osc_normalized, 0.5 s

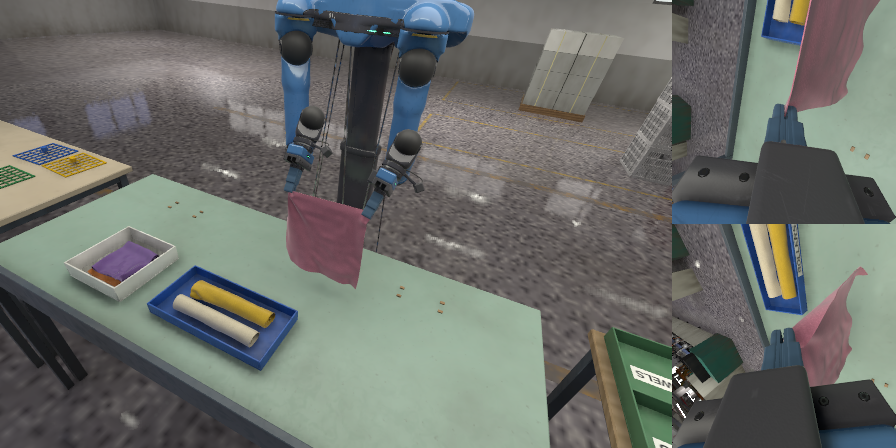R 450 -13 330, 63 3 -78, -78 1 -63, 2. L 450 239 329, 62 -19 -76, -78 -7 -62, 2. Base. Camera 1186 443 824, -76 -30 -58, -42 90 8

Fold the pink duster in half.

[0.000, 0.000, 0.000, 0.000, 0.000, 0.000, 0.99, 0.000, 0.000, 0.000, 0.000, 0.000, 0.000, 1.00, 0.000, 0.000, 0.000]
